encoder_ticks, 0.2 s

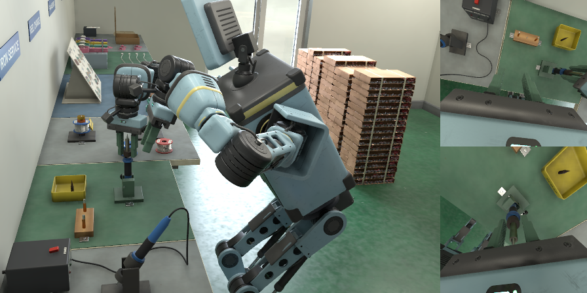R joints 134 4 -86 79 -80 97 -163, 508 43 155, 1 -1 -100, 86 -51 1, 33. L joints 139 55 -70 120 -84 105 65, 467 255 264, 36 0 -93, 1 -100 0, 38. Torso joints 324. Base. Camera 567 1409 728, -23 -90 -37, -97 23 6
3569,2091,1068,2948,1133,3150,193,33,3625,2676,1253,3410,1087,3246,2793,38,324,0,0,2048

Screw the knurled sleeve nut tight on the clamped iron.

3569,2092,1069,2949,1133,3150,190,33,3625,2676,1253,3410,1087,3246,2793,38,324,0,0,2048
